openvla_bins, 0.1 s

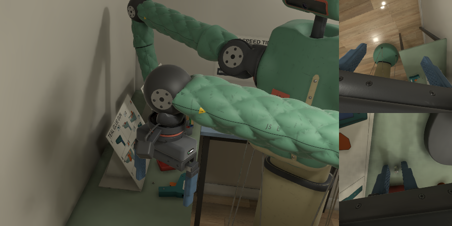R -39 197 1898, 2 95 32, 91 -14 38, 24. L -12 144 744, -5 89 46, -79 -32 53, 110. Base. Camera 1888, 5 -88 -46

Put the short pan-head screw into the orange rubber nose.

128 128 128 128 128 128 0 128 128 128 128 128 128 255 128 128 128
